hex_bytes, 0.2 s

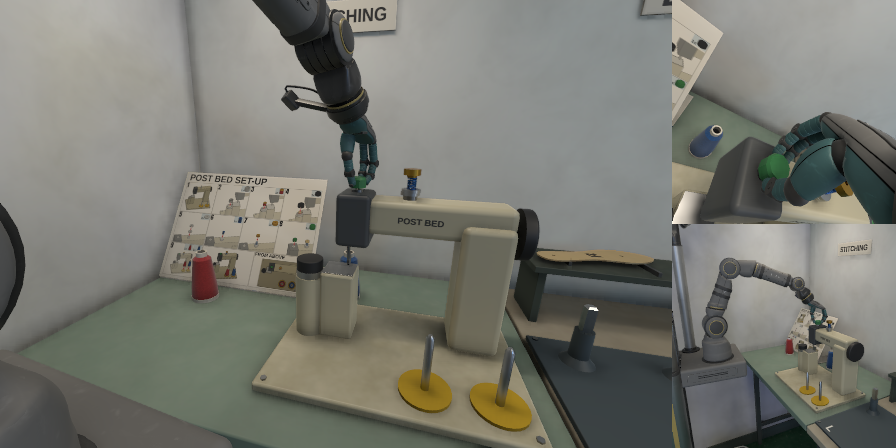R 40 67 540, 1 100 2, 63 -2 78, 23, tips 11 21 104, 20 57 104, 6 57 105. Base. Camera 367, 1 27 96, 100 -2 0

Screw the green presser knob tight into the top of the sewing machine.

7FA815806800800800E547E17BE8107FF80C7FE80382C80D800800800
